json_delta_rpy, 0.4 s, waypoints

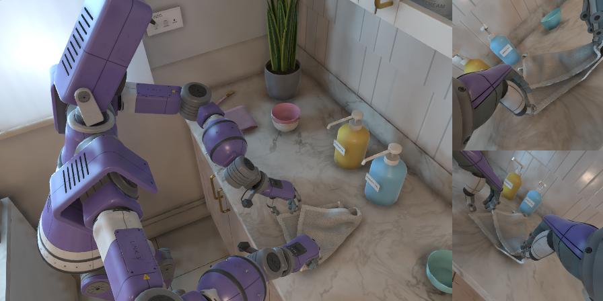R 431 -361 73, 25 6 -97, 94 24 26, 0, tips 15 36 126, 23 48 125, 4 49 126, -13 47 122. L 471 -182 42, 8 -2 -100, -96 28 -9, 29, tips 15 -25 124, 21 -69 125, 4 -69 125, -12 -69 122. Camera 132 -775 983, 21 68 -70, 92 -38 -9

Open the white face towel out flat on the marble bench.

{"right": {"position": {"x": -0.3, "y": -0.3, "z": -0.5}, "thumb": {"thumb_x": 0.9, "thumb_y": 19.6, "thumb_z": -6.8}, "index": {"index_x": -2.1, "index_y": -8.7, "index_z": -4.2}, "middle": {"middle_x": 0.6, "middle_y": -6.1, "middle_z": -3.3}, "ring": {"ring_x": 0.0, "ring_y": -0.1, "ring_z": 0.0}}, "left": {"position": {"x": -9.6, "y": -8.8, "z": -26.0}, "rotation": {"roll": -0.1, "pitch": 0.0, "yaw": 0.0}, "thumb": {"thumb_x": 0.1, "thumb_y": 0.1, "thumb_z": 0.0}, "index": {"index_x": 0.0, "index_y": 0.8, "index_z": 0.2}, "middle": {"middle_x": 0.0, "middle_y": 0.1, "middle_z": 0.0}, "ring": {"ring_x": 0.0, "ring_y": 0.1, "ring_z": 0.0}}}
